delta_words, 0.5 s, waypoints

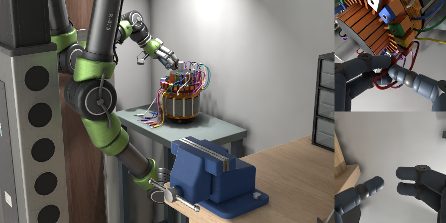R 192 673 1459, 77 0 64, -64 -1 77, 14, tips 0 -16 130, 12 15 131, -12 15 131. L 31 494 1979, 75 53 -39, 0 60 80, 0, tips 0 7 129, 12 -8 132, -12 -4 129. Base. Camera 672, 0 32 95, 100 1 0

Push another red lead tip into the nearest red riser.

R up 1t500500500i500500500m500500500 L right 2 down 2 near 2 tipaway 0t500496498i500505497m500502499 B500500500
